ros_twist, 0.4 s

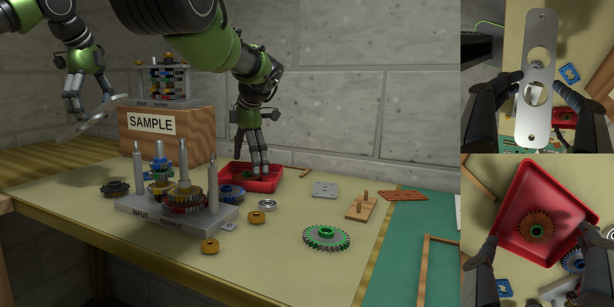R 666 -94 53, 0 0 -100, -59 -81 0, 126, tips 0 -74 146, 12 73 147, -12 73 147. L 432 176 189, -2 -4 -100, 98 17 -3, 47, tips 0 33 145, 12 -29 146, -12 -34 146. Base. Camera -14 -484 286, 81 53 -26, 54 -84 -2

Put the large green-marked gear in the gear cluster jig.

right_twist: {linear: {x: -0.042, y: -0.058, z: 0.042}, angular: {x: 0.00, y: 0.00, z: 0.00}}
right_gripper: {position: 0.095}
right_thumb: {thumb_x: 0.000, thumb_y: 0.042, thumb_z: -0.002}
right_index: {index_x: 0.000, index_y: -0.040, index_z: -0.001}
right_middle: {middle_x: 0.000, middle_y: -0.042, middle_z: -0.002}
left_twist: {linear: {x: 0.000, y: 0.000, z: 0.000}, angular: {x: 0.00, y: 0.00, z: 0.00}}
left_gripper: {position: 0.032}
left_thumb: {thumb_x: 0.000, thumb_y: 0.000, thumb_z: 0.000}
left_index: {index_x: 0.000, index_y: 0.000, index_z: 0.000}
left_middle: {middle_x: 0.000, middle_y: 0.000, middle_z: 0.000}
cmd_vel: {linear: {x: 0.000, y: 0.000}, angular: {z: 0.000}}
